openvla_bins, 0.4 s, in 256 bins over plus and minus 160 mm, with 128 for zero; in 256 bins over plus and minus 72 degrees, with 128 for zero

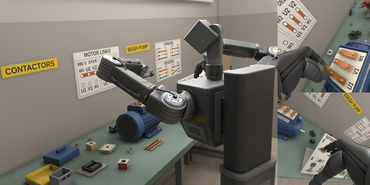R 346 -82 1513, 7 97 23, -55 -16 82, 81, tips 13 -10 103, 18 89 104, 3 90 105, -11 90 102, -24 88 86. L -21 25 1530, 7 97 23, 48 17 -86, 5, tips 13 -28 104, 13 -52 105, 6 -38 53, -9 -35 47, -18 -35 43. Base. Camera 599, -7 -97 -23

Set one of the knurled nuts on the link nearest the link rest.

128 128 128 128 128 128 255 128 128 128 128 128 128 128 128 128 128 128 128 128 128 128 128 132 128 128 128 128 0 128 128 128 128 128 128 128 128 128 128 128 128 128 128 128 128 128 128
